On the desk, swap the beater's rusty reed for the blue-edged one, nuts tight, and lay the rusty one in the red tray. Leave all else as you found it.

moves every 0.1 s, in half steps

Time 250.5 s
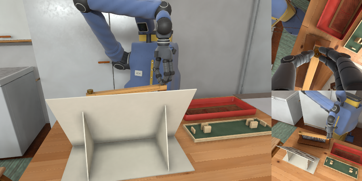C520 R533561462500600500550500413014t500481676i515515677m485517678e433459505

Rt500499500i500501500m500501500
Rt500498500i500502500m500502500
Rt500497500i500503500m500502500
Rt500496500i500504500m500504500
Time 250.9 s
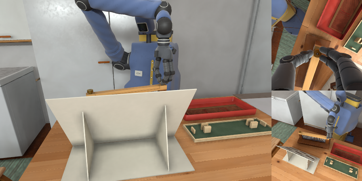C520 R533560462500600500550500413019t500478676i515518677m485520678e434458507

Rt500492500i500510500m500509500
Rt500494500i500511500
Ri500507501m500505500
R503498503t500497500i500505501m500504500
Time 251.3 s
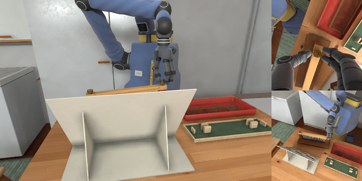C520 R533560462500600500550500413035t500471676i515528678m485528678e434458507

R503484503t500489500i500510500m500510500
R503468500t500486500i500514500m500514500e508476522
R503446500t500488500e521448550
R504430502e525440565
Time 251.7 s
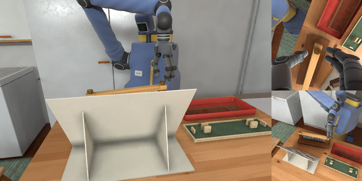C520 R533553462500600500550500413059t500458676i515540678m485540678e435452512

R504424502e523452556
R503432500
R502446499
R502464499
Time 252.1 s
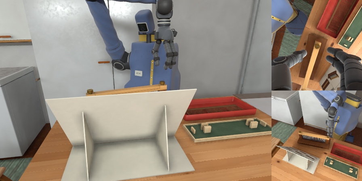C520 R533538462500600500550500413064t500456676i515542678m485542678e439444522

R503484500
R504496502
hold
hold
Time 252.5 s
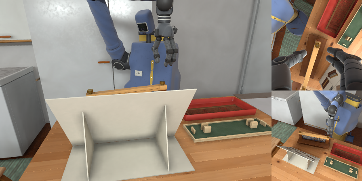C520 R533535462500600500550500413064t500456676i515542678m485542678e440443523

hold
hold
hold
hold
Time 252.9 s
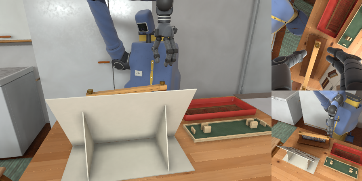C520 R533535462500600500550500413064t500456676i515542678m485542678e440443523

hold
hold
hold
hold
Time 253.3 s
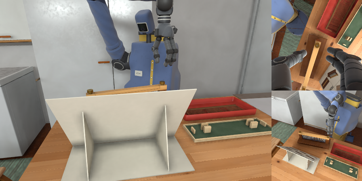C520 R533535462500600500550500413064t500456676i515542678m485542678e440443523

done
